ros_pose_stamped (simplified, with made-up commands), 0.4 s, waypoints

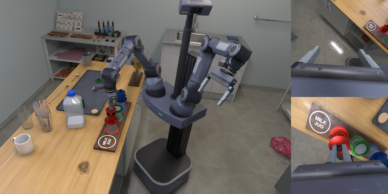R 530 -22 202, 0 0 -100, -20 -98 0, 14. L 274 459 469, 56 -4 -83, -8 -100 0, 110. Base. Camera 1010 888 992, -52 -63 -57, -80 60 6
right_pose: {position: {x: 0.5298, y: -0.0216, z: 0.2024}, orientation: {x: 0.995, y: -0.099, z: -0.002, w: 0.000}}
right_gripper: {position: 0.0144}
left_pose: {position: {x: 0.2738, y: 0.4587, z: 0.4694}, orientation: {x: 0.956, y: -0.039, z: 0.292, w: 0.010}}
left_gripper: {position: 0.1100}
base: {forward: 0.0000, left: 0.0000, turn_left: 0.000}

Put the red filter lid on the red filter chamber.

right_pose: {position: {x: 0.5298, y: -0.0214, z: 0.1796}, orientation: {x: 0.995, y: -0.099, z: 0.001, w: 0.002}}
right_gripper: {position: 0.0284}
left_pose: {position: {x: 0.2737, y: 0.4588, z: 0.4694}, orientation: {x: 0.956, y: -0.039, z: 0.292, w: 0.011}}
